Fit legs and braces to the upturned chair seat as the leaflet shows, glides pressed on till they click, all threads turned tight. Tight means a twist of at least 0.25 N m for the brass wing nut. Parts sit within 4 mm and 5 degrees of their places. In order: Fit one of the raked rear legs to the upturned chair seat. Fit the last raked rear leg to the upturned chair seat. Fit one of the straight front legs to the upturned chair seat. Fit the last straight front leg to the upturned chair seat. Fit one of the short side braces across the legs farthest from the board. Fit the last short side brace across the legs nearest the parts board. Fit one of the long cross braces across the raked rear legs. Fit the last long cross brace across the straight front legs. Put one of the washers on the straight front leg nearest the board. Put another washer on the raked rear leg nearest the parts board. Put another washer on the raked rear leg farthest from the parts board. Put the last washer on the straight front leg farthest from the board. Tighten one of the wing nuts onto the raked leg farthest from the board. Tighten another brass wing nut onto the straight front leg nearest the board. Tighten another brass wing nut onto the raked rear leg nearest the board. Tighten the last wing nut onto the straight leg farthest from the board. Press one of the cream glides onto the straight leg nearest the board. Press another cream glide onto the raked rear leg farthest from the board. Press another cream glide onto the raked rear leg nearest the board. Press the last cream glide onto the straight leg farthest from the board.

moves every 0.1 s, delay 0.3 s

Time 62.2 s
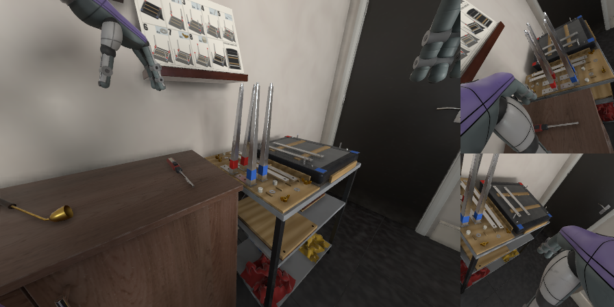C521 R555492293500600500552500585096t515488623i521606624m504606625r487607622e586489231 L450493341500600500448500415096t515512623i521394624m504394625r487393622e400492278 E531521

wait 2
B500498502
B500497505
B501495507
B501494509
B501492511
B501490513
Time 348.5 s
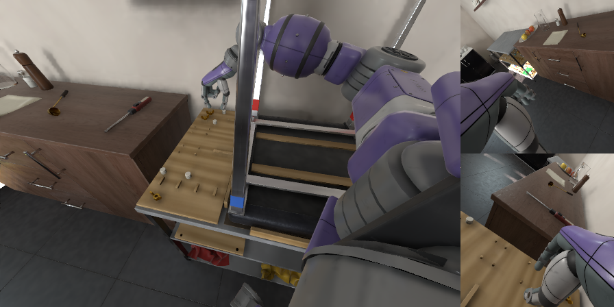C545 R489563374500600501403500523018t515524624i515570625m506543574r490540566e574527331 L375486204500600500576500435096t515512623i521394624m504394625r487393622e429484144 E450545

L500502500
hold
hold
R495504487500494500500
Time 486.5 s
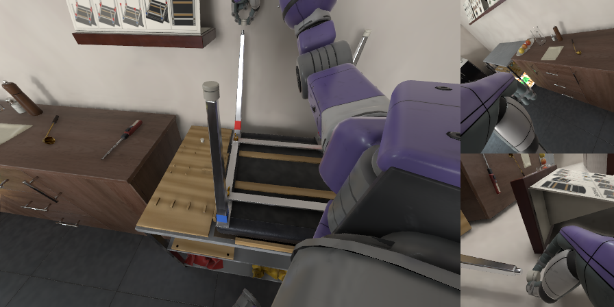C545 R513512418508574567401500511004t516534624i516562625m507545563r490543556e550527340 L370485208500600500576500435096t515512623i521394624m504394625r487393622e428482149 E450545

hold
hold
hold
hold
R499500500
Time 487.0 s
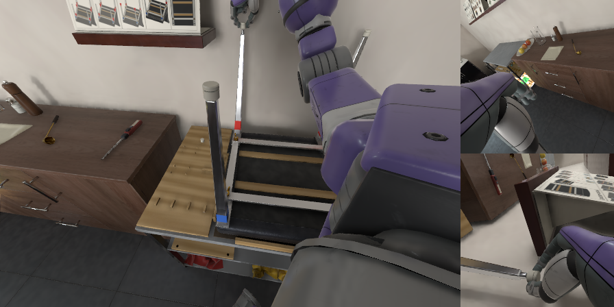C545 R512513417508574567401500511004t516534624i516562625m507545563r490543556e552529340 L370485208500600500576500435096t515512623i521394624m504394625r487393622e428482149 E450545

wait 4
R501501498
R502502498
R501502499
R500502500
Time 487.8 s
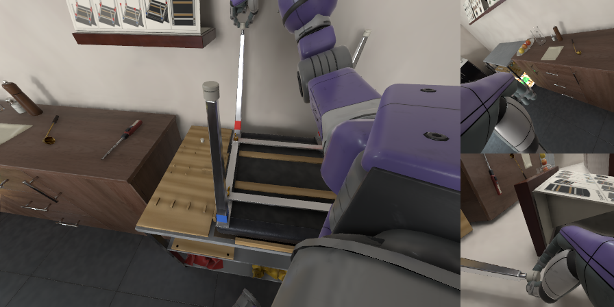C545 R512513417508574567401500511004t516534624i516562625m507545563r490543556e551529340 L370485208500600500576500435096t515512623i521394624m504394625r487393622e428482149 E450545

hold
R500501501
R499500502
R499501501
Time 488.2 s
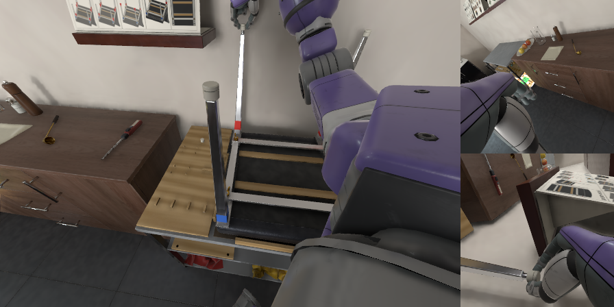C545 R512514416508574567401500511004t516534624i516562625m507545563r490543556e552530340 L370485208500600500576500435096t515512623i521394624m504394625r487393622e428482149 E450545

hold
R500502500
R500503500
R500503500
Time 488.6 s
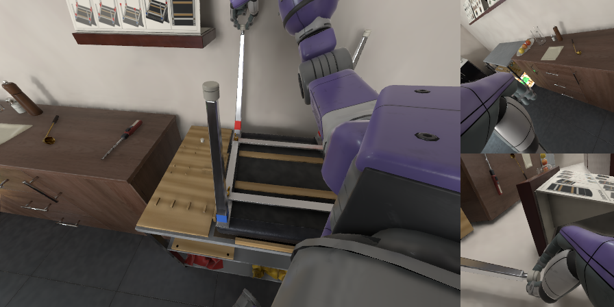C545 R512515417508574567401500511004t515534624i516562625m507545563r490543556e552530340 L370485208500600500576500435096t515512623i521394624m504394625r487393622e428482149 E450545

R500504500
R500503500
R500502500
hold
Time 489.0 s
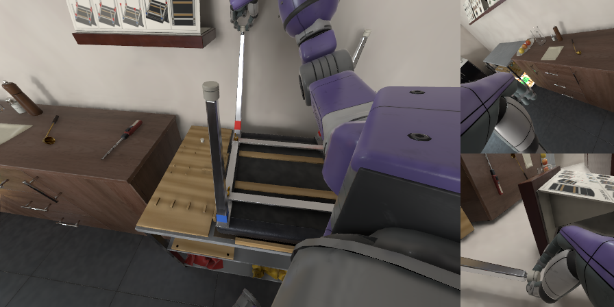C545 R512516417508574567401500511004t515534624i516562625m507545563r490543556e553531340 L370485208500600500576500435096t515512623i521394624m504394625r487393622e428482149 E450545

hold
hold
Rt501506499i500495499
Rt500499500i500499500
Ri500501500
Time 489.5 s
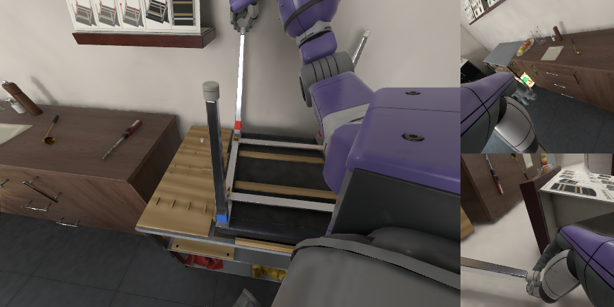C545 R512516417508574567401500511004t515534624i516561625m507545563r490543556e553532340 L370485208500600500576500435096t515512623i521394624m504394625r487393622e428482149 E450545

Rt500499500i500502500
Rt500499500i500502500
Rt500498500i500503500
Rt500490500i500508500m500500502r500499504
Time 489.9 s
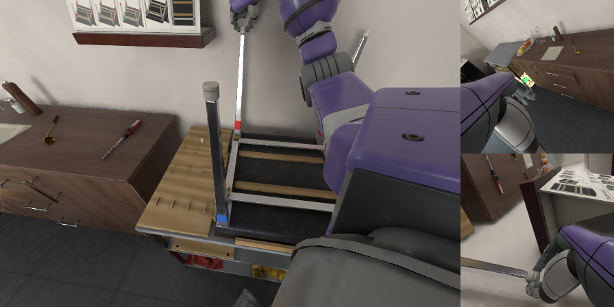C545 R512516417508574567401500511007t515532624i516563625m507545563r490543556e553532340 L370485208500600500576500435096t515512623i521394624m504394625r487393622e428482149 E450545

Rt500485500i500514500m500499507r500498506
Ri499511500m500498508r500498507
Rm500500507r500499505
Rr500499504
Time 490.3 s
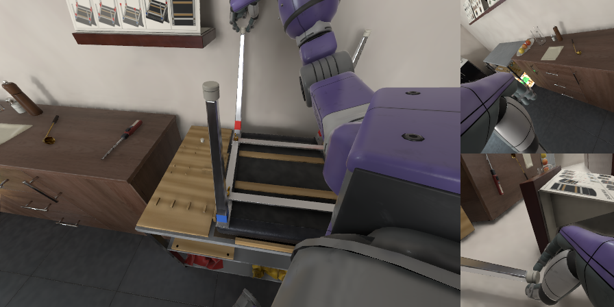C545 R512516417508574567401500511013t515528624i516567625m507544564r490542557e553532340 L370485208500600500576500435096t515512623i521394624m504394625r487393622e428482149 E450545

Rm500501502r500500502
hold
Rm500500501r500500501
R501498500
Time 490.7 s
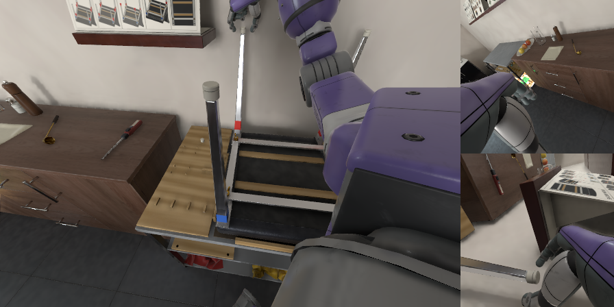C545 R512516417508574567401500511030t515516624i515578625m507544573r490540565e553532340 L370485208500600500576500435096t515512623i521394624m504394625r487393622e428482149 E450545

R501494500
R501490499
R501488499
R505490499
R511493498
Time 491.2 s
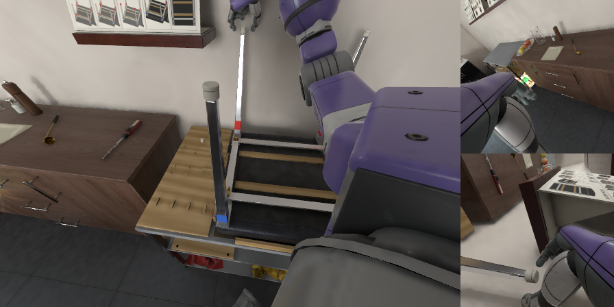C545 R512515417508574566401500511030t515516624i515578625m507544574r490540566e553531340 L370485208500600500576500435096t515512623i521394624m504394625r487393622e428482149 E450545

R515496497
R516499496
R513503497
R506506498
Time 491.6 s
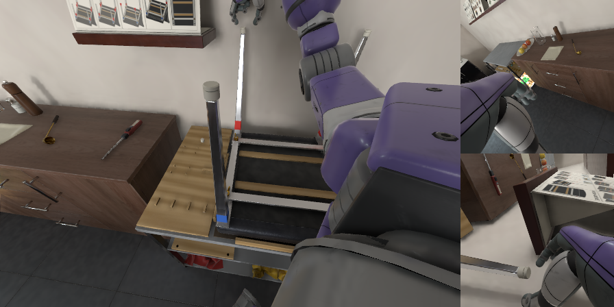C545 R515511416508574566401500511030t515516624i515578625m507544574r490540566e553528340 L370485208500600500576500435096t515512623i521394624m504394625r487393622e428482149 E450545

R501508500
R500508500
R500509500
R500511501
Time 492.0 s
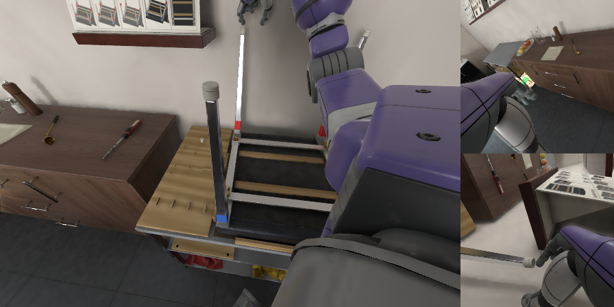C545 R520512415508574567401500511030t515516624i515578625m507544574r490540566e557530339 L370485208500600500576500435096t515512623i521394624m504394625r487393622e428482149 E450545

R499513502i502500501
R499515502i503499501
R498516502
hold
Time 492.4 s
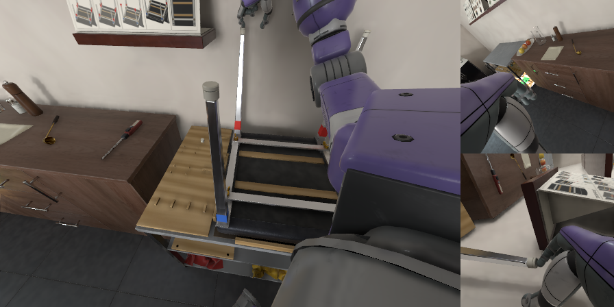C545 R520514415507573568401498512031t515516624i513579625m507544574r490540566e559532339 L370485208500600500576500435096t515512623i521394624m504394625r487393622e427482149 E450545

Ri504497501
hold
Ri505497501
R498513503t500505500i503494500
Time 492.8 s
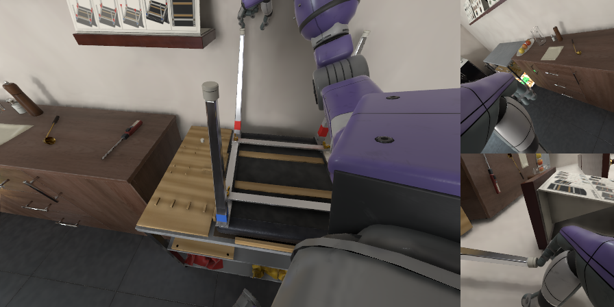C545 R520514415505572569401496512031t515516624i513580625m507544574r490540566e560533338 L370485208500600500576500435096t515512623i521394624m504394625r487393622e427482149 E450545

R498507503i502494500
R498502503
R498497503t500504500i502494500
R498492498i502494500
R497488490i501495500
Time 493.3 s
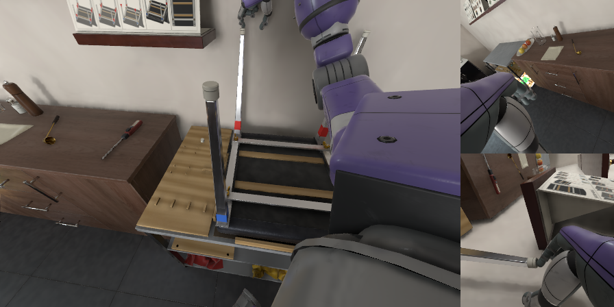C545 R520514415506573568401497512027t515519624i513578625m507544574r490540566e560532338 L370485208500600500576500435096t515512623i521394624m504394625r487393622e427482149 E450545

R491498480498503500500t501507499i501493499m500500499r500500499
R483521474494506501500t500501500i500499500m499500500r500500499
R479542475491508502500t500507499i500493499m500500499
R477552480489510503500t499497501i499502501m500500501r500500501
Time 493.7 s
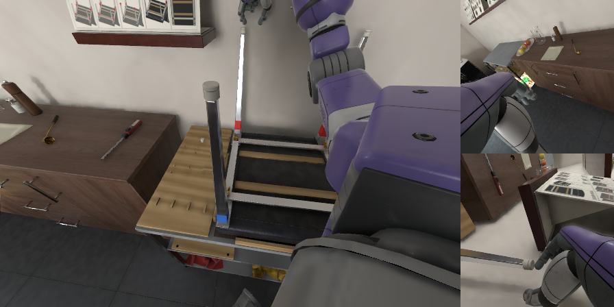C545 R519511413507574567401500511020t515522624i515572625m507544574r490540566e557529339 L370485208500600500576500435096t515512623i521394624m504394625r487393622e428481149 E450545

R476556486488510504500r500500501
R476556491488509504500
R476557495488509504500i500501500
R476557498488509505500
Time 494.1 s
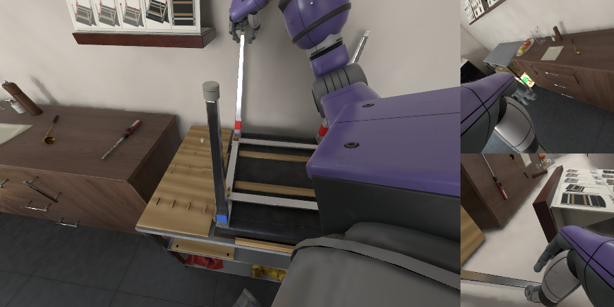C545 R511525403513581557403499523013t515527624i515567625m506544573r490540566e563538337 L370485208500600500576500435096t515512623i521394624m504394625r487393622e428482149 E450545

R475558500488509505500
R476556502488509505500
R475557504489509505500
R475556506489509505500
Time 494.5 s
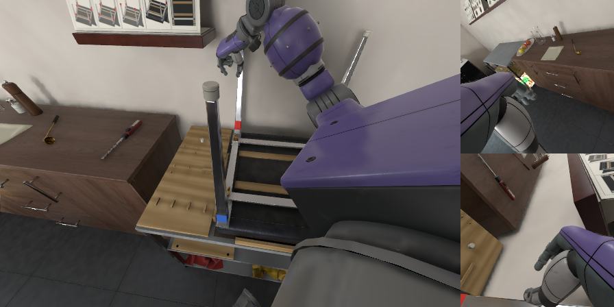C545 R501549400514590540407498536019t515523625i515570626m506544574r490540566e562548335 L370485208500600500576500435096t515512623i521394624m504394625r487393622e428482149 E450545

R474556507490509505500
R472557507490509506500
R472555508490508506500
R472555510491508506500
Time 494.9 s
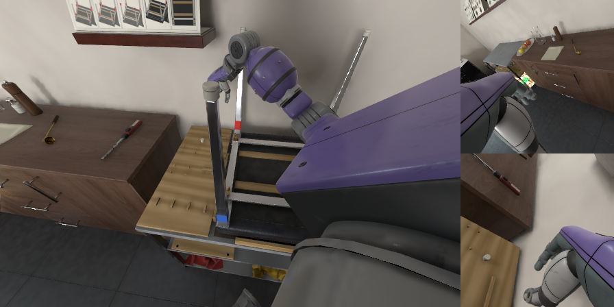C545 R491573401511597523413499549019t515523625i515570626m506544574r490540566e555558334 L370485208500600500576500435096t515512623i521394624m504394625r487393622e428482149 E450545

R472553510492507505500
R473551510494505504500
R477545508497504503500
R484538505499502502500
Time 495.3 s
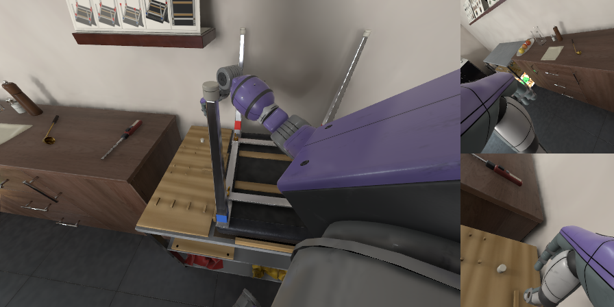C545 R479597403505600507419500559019t515523625i515570626m506544574r490540566e542566332 L370485208500600500576500435096t515512623i521394624m504394625r487393622e428482149 E450545

R492525503
R497511502
hold
hold
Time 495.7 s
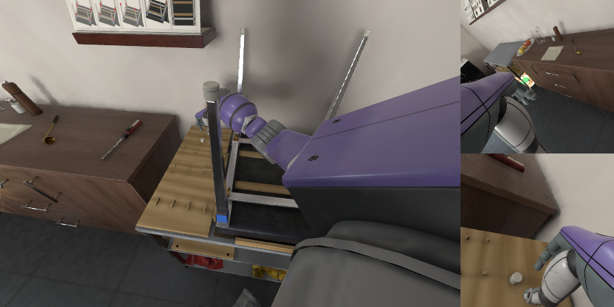C545 R469616406500600499423501564019t515523625i515570626m506544574r490540566e529568331 L370485208500600500576500435096t515512623i521394624m504394625r487393622e428482149 E450545

hold
hold
hold
hold
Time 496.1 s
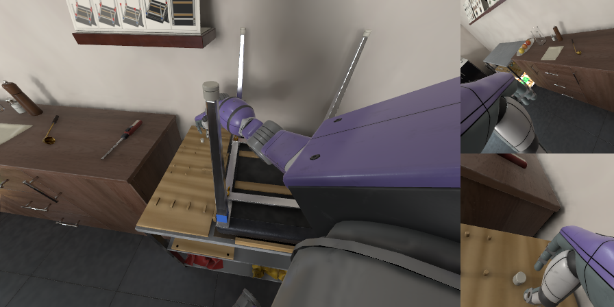C545 R468619407500600500423500564019t515523625i515570626m506544574r490540566e527569331 L370485208500600500576500435096t515512623i521394624m504394625r487393622e428482149 E450545

hold
R495504497
R490508493
R492513494
R497514498
R500513500500501500500
R500509500
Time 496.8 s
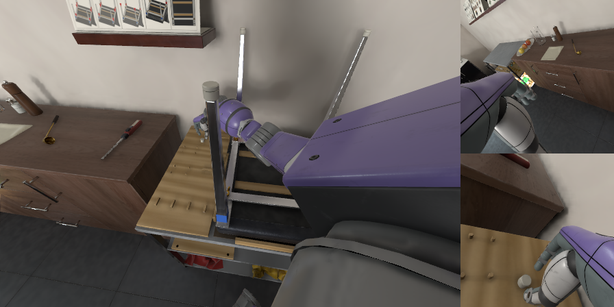C545 R466621405500600500423500564019t515523625i515570626m506544574r490540566e526570330 L370485208500600500576500435096t515512623i521394624m504394625r487393622e428482149 E450545

R500506500
R500504500
hold
hold
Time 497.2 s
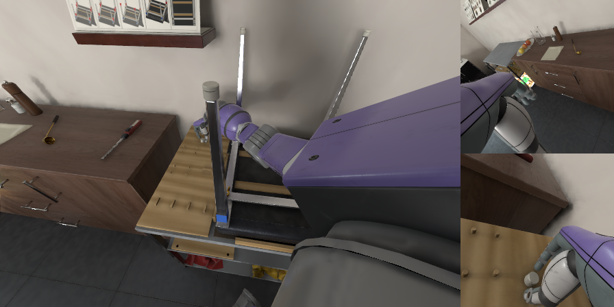C545 R466626405500600500423500564019t515523625i515570626m506544574r490540566e525571329 L370485208500600500576500435096t515512623i521394624m504394625r487393622e428482149 E450545

hold
Rt500507500i500494500
hold
Rt500507500i500494500
Rt500506500i500494500
Rt500506500i500494500
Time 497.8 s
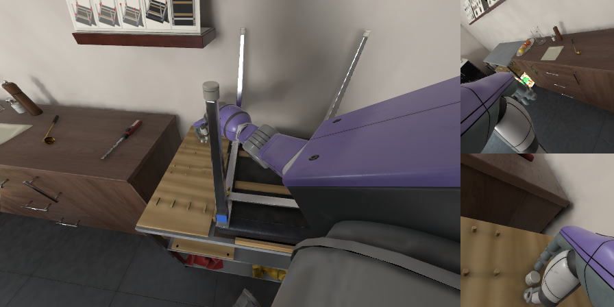C545 R466627405500600500423500564017t515524625i515569626m506544574r490540566e524571329 L370485208500600500576500435096t515512623i521394624m504394625r487393622e428482149 E450545

Rt500502499i500497499
Rt501506498i501493498m500500499r500500499
Rt501511496i502489496m500500497r500500497
Rt501515495i502487495
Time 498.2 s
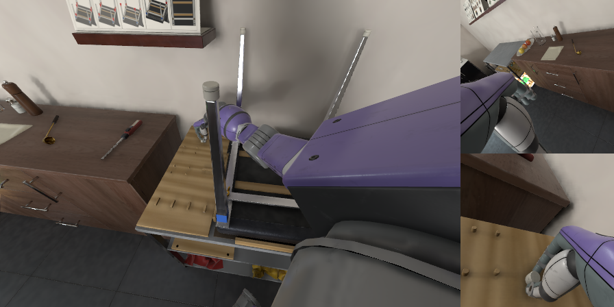C545 R466627405500600500423500564006t515532625i515563626m506544574r490540566e524571329 L370485208500600500576500435096t515512623i521394624m504394625r487393622e428482149 E450545

Rt501514496i502487496m500500497r500500497
Ri502488496m500500497r500500497
Rt501509498i501492498m500500497r500500497
Rt501505499i501495499m500500497r500500497
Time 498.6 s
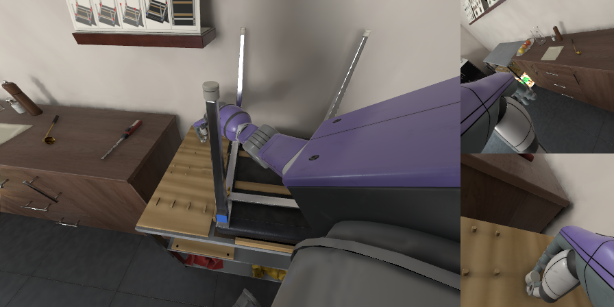C545 R466627405500600500423500564004t515533624i515561625m506544572r490540564e524571329 L370485208500600500576500435096t515512623i521394624m504394625r487393622e428482149 E450545

Rm500500497
Rt501506498m500500497r500501498
hold
hold
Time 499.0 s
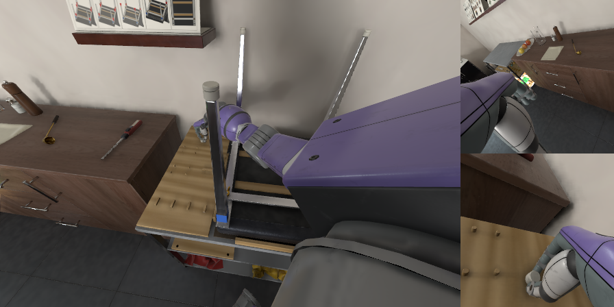C545 R466627405500600500423500564005t515533625i515561626m507544569r490540560e524571329 L370485208500600500576500435096t515512623i521394624m504394625r487393622e428482149 E450545

R500494499
R501487498
R503482497
R506482495
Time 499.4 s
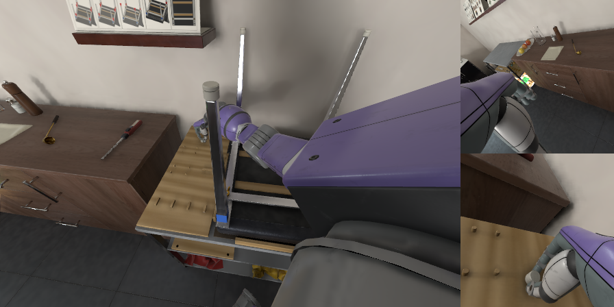C545 R466627405500600500423500564005t515533624i516562626m507544566r490541558e524571329 L370485208500600500576500435096t515512623i521394624m504394625r487393622e428482149 E450545

R512482490499499500500
R518483483i501493498r500501500
R525479477499499500500t501507498
R530476472499498500500t501508498i501491497m500500499r500501499
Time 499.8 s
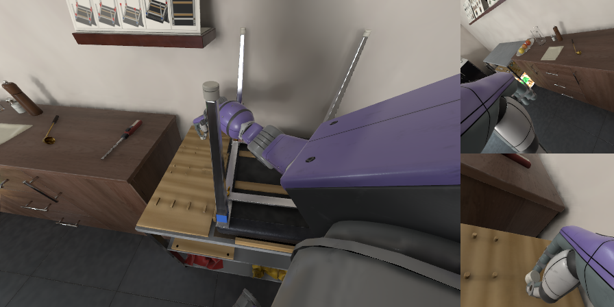C545 R467620404500600500424500564005t515533624i516562626m507544566r490541558e529571329 L370485208500600500576500435096t515512623i521394624m504394625r487393622e428482149 E450545

R534469469498496500500t501510497i501490497m500500498
R534464467498493500500t502511497i502489497m500501498r500501498
R534460466499489500500t502513496i502488496
R534459465499485500500
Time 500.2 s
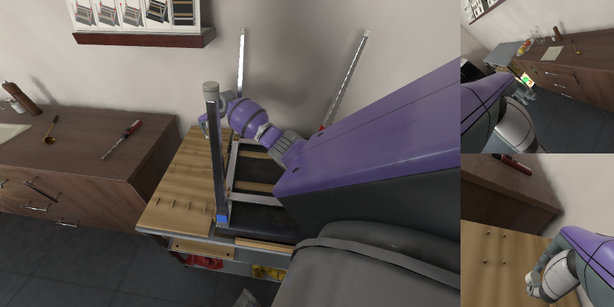C545 R476611394500600500422500563005t515533624i516561626m507544565r490542558e545575327 L370485208500600500576499435096t515512623i521394624m504394625r487393622e428482149 E450545

R530461468499483500500m500500499
R528463470500482500500
R524469474500484500500
R520474478499486500500
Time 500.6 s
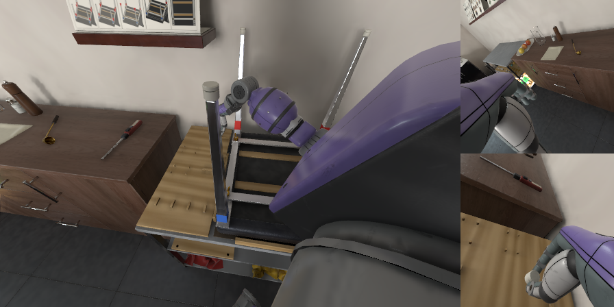C545 R490596380500600500414500551005t515533624i516560625m507545564r490543556e565570324 L370485208500600500576500435096t515512623i521394624m504394625r487393622e428482149 E450545

R514481483499491500500
R510488488499495500500
R506494494
Rt501511497i501490497
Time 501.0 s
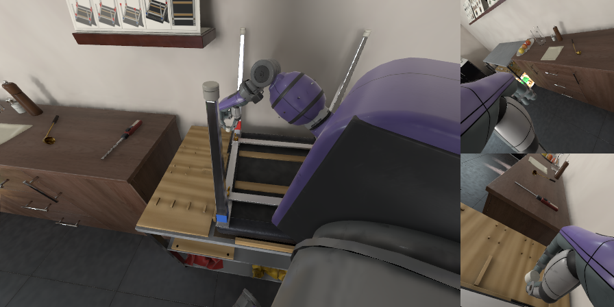C545 R500582369500600501405500531005t515533624i516560625m507545563r490543556e576565321 L370485208500600500576500435096t515512623i521394624m504394625r487393622e428482149 E450545

Rt501507498i501494498
Rt501506499i501495499m500500501r500500501
R500501500m500499502r500499502
R500501500500499499500t500506499 L500497500
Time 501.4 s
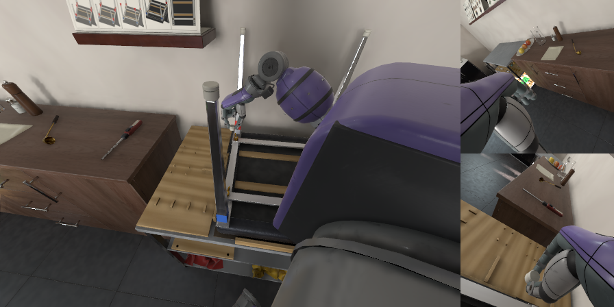C545 R503579366500600500404500526005t515533624i515560625m507545563r490543556e577564320 L370485208500600500576500435096t515512623i521394624m504394625r487393622e428482149 E450545

Rm500500502e498499498 L501492499e501493499
R500501500500500500500e498496495 L501487499e501488498
Re500493493 L501484499e502483497
Re501491493 L500483500e503481498
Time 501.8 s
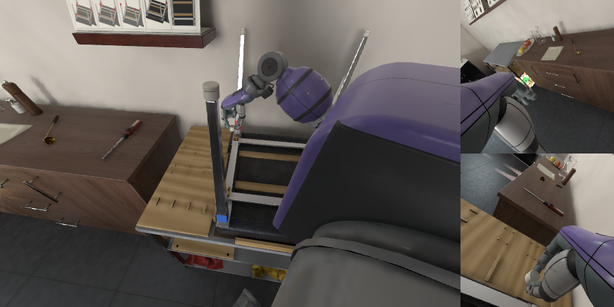C545 R503580366501600500403501526005t515533625i516562626m507544564r490542558e577564320 L370484208500600500576499435096t515512623i521394624m504394625r487393622e428481149 E450545

Re500490493 L500482500500500501500e503480499
Re500490493 L500481500e503480499
R500500500e499490493 L500483500500500500500e502481499
R500499500e499490494 L500485500e502482499
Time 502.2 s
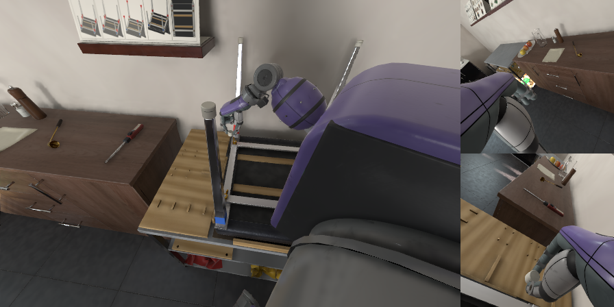C545 R501587367500600500403500526005t515533625i516562626m507545565r490542558e575569319 L369485209500600500576500435096t515512623i521394624m504394625r487393622e427483150 E450545

R500499500e500492495 L499490501e501487500
Re500496497 Le500493501
L498500501500500499500
hold
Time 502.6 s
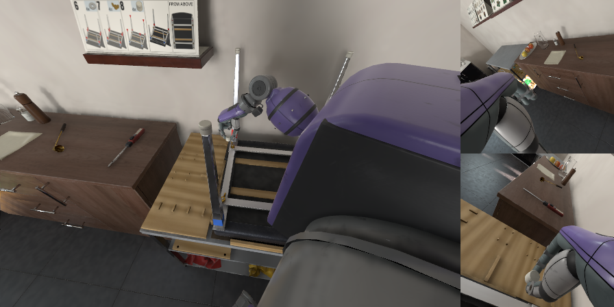C545 R499595369500600500403500526005t515533625i516562626m507545565r490542558e573573319 L367486211500600500576500435096t515512623i521394624m504394625r487393622e426482152 E450545

L500500500500500500500
L501499500
hold
R499499500
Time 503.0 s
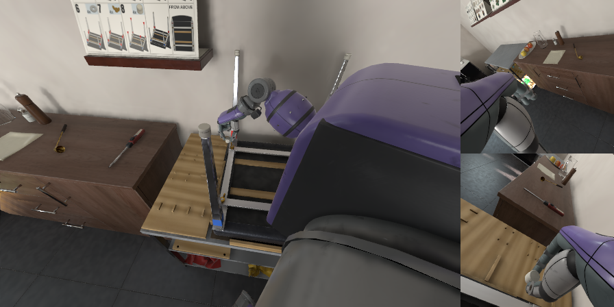C545 R499596369500600500403501526005t515533625i516562626m507545565r490542558e572573318 L366486211501600500576499435096t515512623i521394624m504394625r487393622e425481152 E450545

R498499500 B500500499
R497500500 B500500498
R496500500500499500500 B500500496
R494500499 B500500494
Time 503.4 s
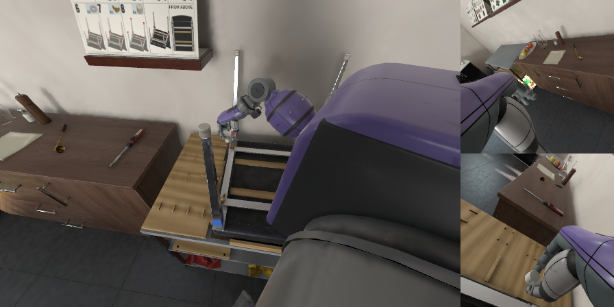C545 R499596369500600500403500526005t515533625i516562626m507545565r490542558e572573318 L366486211500600500576499435096t515512623i521394624m504394625r487393622e425481152 E450545

R493500499500498500500 B500500493
R491500499 B500500492
R490500499500498500500 B500500491
R489500498500498501500 B500500489
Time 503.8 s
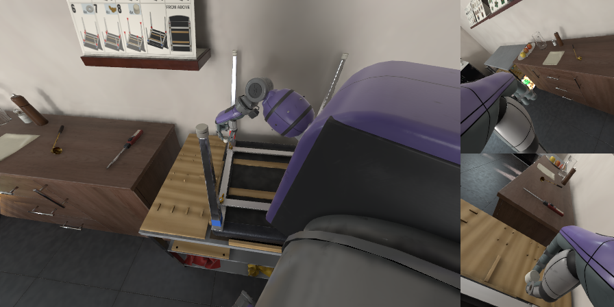C545 R497596369501600500403501525005t515533625i516562626m507545565r490542558e571573319 L366486211500600500576499435096t515512623i521394624m504394625r487393622e425481152 E450545

R487499498500497501500 B500500488
R486500497500497500500 B500500486
R485500497500497500500 B500500485
R483500497500497500500 B500501484
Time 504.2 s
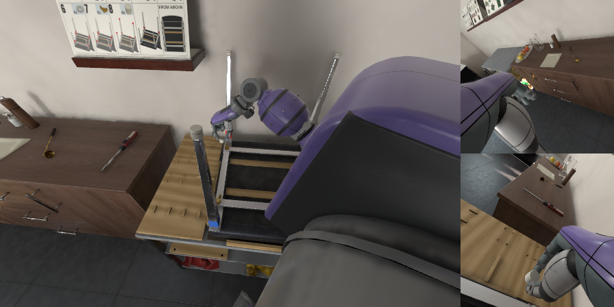C545 R492596368500600500402500522005t515533625i516562626m507545565r490542558e569573321 L366486211500600500576499435096t515512623i521394624m504394625r487393622e425481152 E450545

R482499497500497500500 B500501483
R481500496500496500500 B500500482
R481500496500496501500 B500500481
R480500496500496501500 B500500480
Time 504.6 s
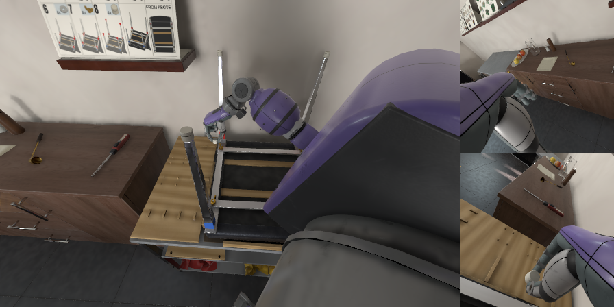C545 R486596367500600500401500517005t515533625i516562626m507545565r490542558e564573323 L366486211500600500576499435096t515512623i521394624m504394625r487393622e426481152 E450545

R479500495500496500500 B501500479
R478500493500496500500 B501500479
R478500493500496500500 B500501478
R477500493500495500500 B500501477
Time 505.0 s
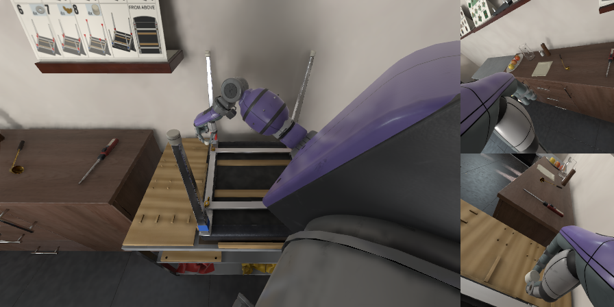C545 R477596366500600500401500511005t515533625i516562626m507545565r490542558e557573326 L366486211500600500576499435096t515512623i521394624m504394625r487393622e426481151 E450545

R477499492501495500500 B500500476
R476500492500495501500 B500500476
R476500492500495501500 B500500475
R475500491500495500500 B500500475
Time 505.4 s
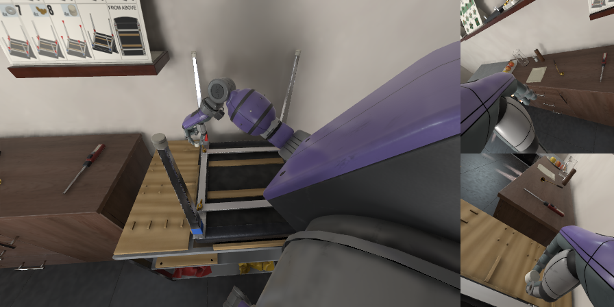C545 R468596363500600500400500505005t515533625i516562626m507545565r490542558e549574328 L366486211500600500576499435096t515512623i521394624m504394625r487393622e426481152 E450545

R475499490500495500500 B500500474
R476500489500495500500 B500500475
R476500489500495500500 B500501475
R476500489500495500500 B500501474
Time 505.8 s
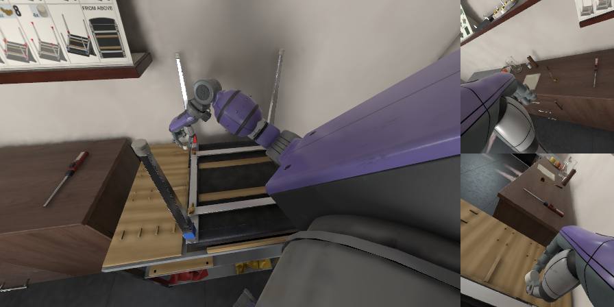C545 R457596359500600500400500497005t515533625i516562626m507545565r490542558e540575329 L366486211500600500576499435096t515512623i521394624m504394625r487393622e426481151 E450545

R476499488500495500500 B500500474
R476500487500495501500 B500500474
R477500488500495501500 B501500475
R478500488500495500500 B501500476
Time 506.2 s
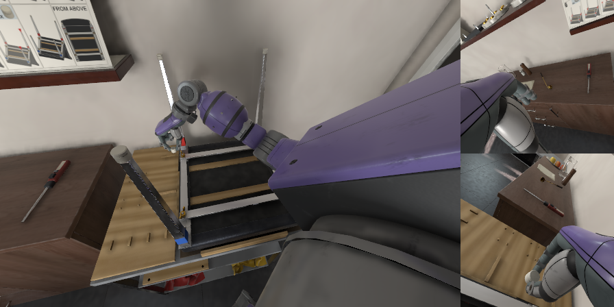C545 R447596355500600500401500490005t515533625i516562626m507545565r490542558e531575329 L366486211500600500576499435096t515512623i521394624m504394625r487393622e426481151 E450545

R478500487501495500500 B500500476
R479500487500496500500 B500501476
R480499486500496500500 B500501476
R481500487500496500500 B500500478
